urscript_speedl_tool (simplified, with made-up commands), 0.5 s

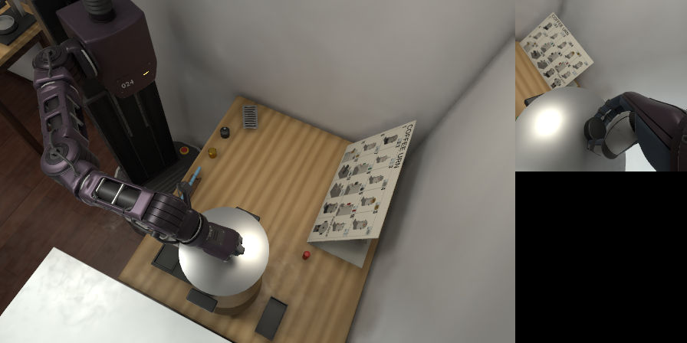R -33 782 224, 0 100 0, 98 0 -18, 29, tips 11 17 104, 21 59 105, 3 57 105, -8 36 47, -18 35 43. Base. Camera 1152, 4 88 47, 100 -5 0

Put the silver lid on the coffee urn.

speedl(in_tool([-0.001, 0.000, 0.005, 0.00, 0.00, 0.00]), a=5)
rq_move(212)
set_thumb([0.000, 0.000, 0.000])
set_index([0.000, 0.000, 0.000])
set_middle([0.000, 0.000, 0.000])
set_ring([0.000, 0.000, 0.000])
set_little([0.000, 0.000, 0.000])
set_base([0.000, 0.000, 0.000])
